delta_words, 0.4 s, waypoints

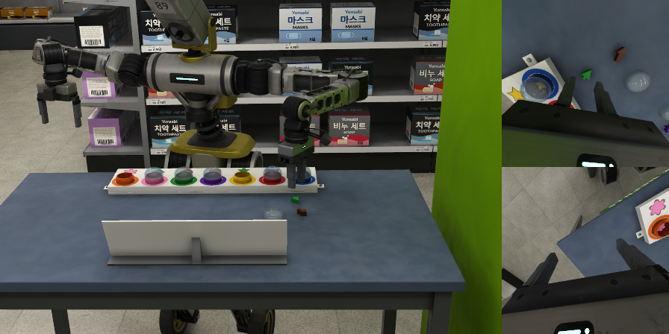R -595 606 1875, 0 100 0, 94 0 -35, 110. L 108 715 1629, 0 100 0, -61 0 -79, 35. Base. Camera 779, -1 38 92, 100 2 0

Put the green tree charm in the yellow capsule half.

R right 0 tipaway 0 L down 43 ccw 1
